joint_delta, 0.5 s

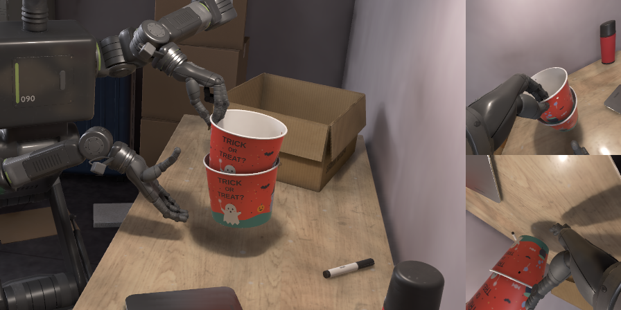R joints 58 5 -59 92 -143 52 12, 554 192 943, 54 83 15, 9 12 -99, 96, tips 15 -36 107, 21 130 107, 4 130 108, -13 131 105, -31 124 84. L joints 136 35 -117 106 -115 94 -61, 565 240 1098, 37 11 -92, -56 -76 -32, 0, tips 15 -41 123, 23 -51 124, 6 -50 124, -10 -43 56, -22 -41 51. Torso joints 231. Camera 1668 -411 1556, -78 50 -39, 51 86 9

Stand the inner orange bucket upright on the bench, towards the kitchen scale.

R498488494468484452475500t500500500i500500500m500500500r500500500l500500500 L500500500500500500500500t505473488i495518491m499515490r500500500l500500500
